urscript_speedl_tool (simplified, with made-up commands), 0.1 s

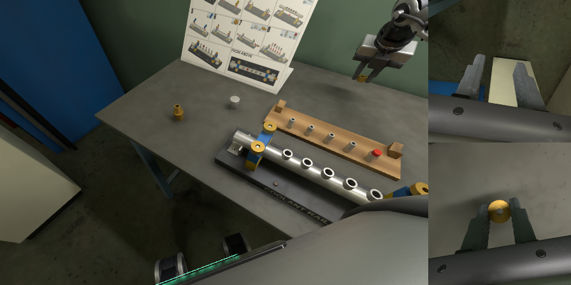R 468 320 495, 23 94 26, 84 -6 -54, 26. L -413 173 134, -8 99 6, -62 0 -78, 37. Base. Head -17 54. Camera 389, 0 80 59, 100 0 0

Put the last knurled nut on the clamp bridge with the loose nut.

right: speedl(in_tool([-0.074, -0.055, -0.088, 0.31, -0.10, -1.16]), a=5)
right: rq_move(254)
left: speedl(in_tool([0.000, 0.000, 0.000, 0.00, 0.00, 0.00]), a=5)
left: rq_move(168)
set_base([0.000, 0.000, 0.00])
set_head([0.00, 0.00])
